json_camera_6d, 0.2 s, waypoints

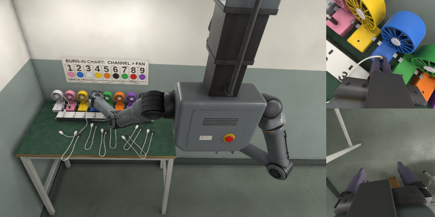R 393 274 1459, -7 77 63, 100 1 9, 94. L -500 -12 1670, -33 34 88, 85 -28 43, 11. Base. Camera 1133, 7 -77 -63
{"right": {"position": [0.393, 0.274, 1.459], "rotation": [-0.063, -0.636, 0.769, 0.996, 0.011, 0.091], "gripper": 0.094}, "left": {"position": [-0.500, -0.012, 1.670], "rotation": [-0.397, -0.897, 0.194, 0.855, -0.285, 0.434], "gripper": 0.011}, "base": [0.000, 0.000, 0.000]}

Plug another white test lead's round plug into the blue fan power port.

{"right": {"position": [0.393, 0.274, 1.459], "rotation": [-0.063, -0.636, 0.769, 0.996, 0.011, 0.091], "gripper": 0.094}, "left": {"position": [-0.500, -0.008, 1.674], "rotation": [-0.397, -0.897, 0.193, 0.854, -0.285, 0.435], "gripper": 0.000}, "base": [0.000, 0.000, 0.000]}
